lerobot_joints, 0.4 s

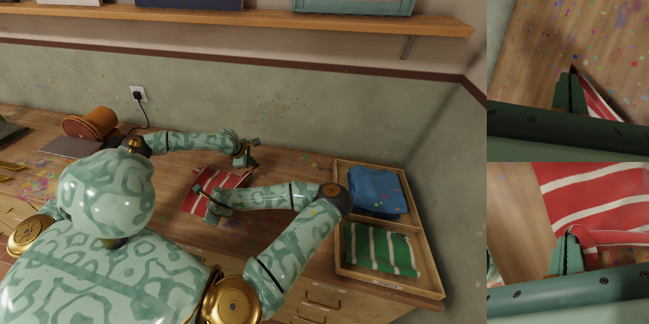R joints 117 35 -107 138 -135 70 5, 412 -43 37, 32 37 -88, 95 -10 30, 2. L joints 115 -5 -108 59 107 -56 -1, 670 -122 77, 45 -36 -81, -89 -19 -41, 2. Torso joints 219. Base. Camera -9 -299 738, 70 23 -68, 30 -95 -1
{"right_j1.pos": 117.2, "right_j2.pos": 34.9, "right_j3.pos": -107.4, "right_j4.pos": 137.7, "right_j5.pos": -134.9, "right_j6.pos": 69.7, "right_j7.pos": 4.7, "right_grip.pos": 2, "left_j1.pos": 114.5, "left_j2.pos": -4.8, "left_j3.pos": -107.7, "left_j4.pos": 58.9, "left_j5.pos": 107.1, "left_j6.pos": -55.7, "left_j7.pos": -0.7, "left_grip.pos": 2, "t1.pos": 219.5, "forward.pos": 0.0, "left.pos": 0.0, "turn_left.pos": 0.0}

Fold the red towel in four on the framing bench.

{"right_j1.pos": 115.5, "right_j2.pos": 33.1, "right_j3.pos": -107.9, "right_j4.pos": 136.8, "right_j5.pos": -137.1, "right_j6.pos": 69.8, "right_j7.pos": 6.3, "right_grip.pos": 1, "left_j1.pos": 112.9, "left_j2.pos": -4.9, "left_j3.pos": -108.4, "left_j4.pos": 58.8, "left_j5.pos": 105.0, "left_j6.pos": -54.1, "left_j7.pos": -0.3, "left_grip.pos": 0, "t1.pos": 219.5, "forward.pos": 0.1, "left.pos": 0.0, "turn_left.pos": 0.0}
